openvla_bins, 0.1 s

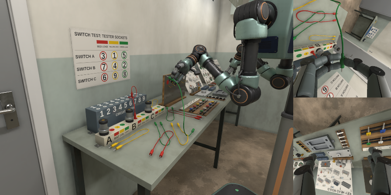R 650 -174 1334, -11 74 66, -78 35 -52, 126, tips 0 -75 146, 12 74 147, -12 74 147. L 122 -88 826, -67 64 -37, -7 -55 -83, 5, tips 0 12 130, 12 -10 131, -12 -10 131. Base. Camera 420, 1 -96 -28

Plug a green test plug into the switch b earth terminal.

128 128 128 128 128 128 255 128 128 128 128 128 128 128 128 128 126 119 126 141 111 139 0 128 128 128 128 128 128 128 128 128 128 128 128
